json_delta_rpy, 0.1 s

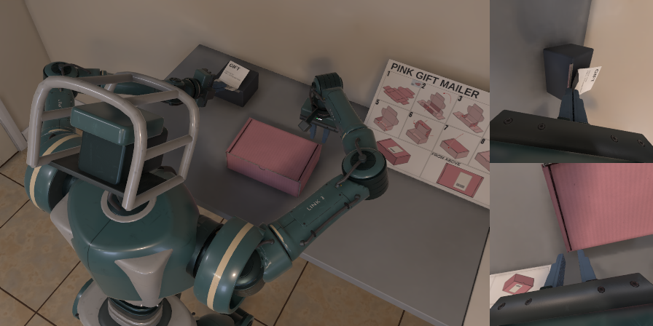R 580 -175 982, 8 0 -100, -4 100 0, 25. L 642 193 954, 84 -23 -49, 47 -12 87, 0. Base. Camera -255 -412 1964, 52 30 -80, 50 -87 0

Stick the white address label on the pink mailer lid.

{"left": {"position": {"x": -3.8, "y": -0.3, "z": 10.5}}}
